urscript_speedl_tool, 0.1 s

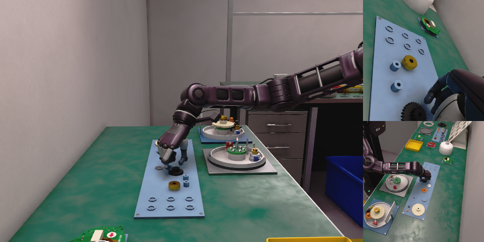R -18 312 734, 0 100 0, -63 0 -78, 16, tips 13 19 91, 14 60 91, 5 36 62, -8 34 56, -18 33 50. Base. Camera 332, 0 24 97, 100 1 0

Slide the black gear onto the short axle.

speedl(in_tool([0.002, -0.002, 0.021, 0.00, 0.00, 0.00]), a=5)
rq_move(203)
set_thumb([0.000, 0.000, 0.000])
set_index([0.000, 0.000, 0.000])
set_middle([0.000, 0.000, 0.000])
set_ring([0.000, 0.000, 0.000])
set_little([0.000, 0.000, 0.000])
set_base([0.000, 0.000, 0.00])
